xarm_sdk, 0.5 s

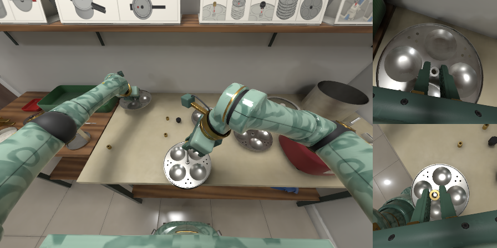R 367 -1 204, 18 44 -88, 93 -36 1, 17. L 761 317 73, 59 4 -81, 7 -100 1, 17. Base. Camera 163 1 541, 64 1 -77, 1 -100 0
right.set_servo_cartesian([367.3, -0.6, 203.6, 179.6, -28.4, 68.9])
right.set_gripper_position(130)
left.set_servo_cartesian([760.7, 317.5, 73.2, 179.5, -36.2, 4.4])
left.set_gripper_position(135)
base.move(0.0, 0.0, 0.0)

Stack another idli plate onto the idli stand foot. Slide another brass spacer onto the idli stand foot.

right.set_servo_cartesian([367.7, -0.1, 191.3, 179.6, -28.4, 68.9])
right.set_gripper_position(0)
left.set_servo_cartesian([760.6, 317.7, 73.7, 179.4, -36.2, 4.5])
left.set_gripper_position(0)
base.move(0.0, 0.1, 0.0)
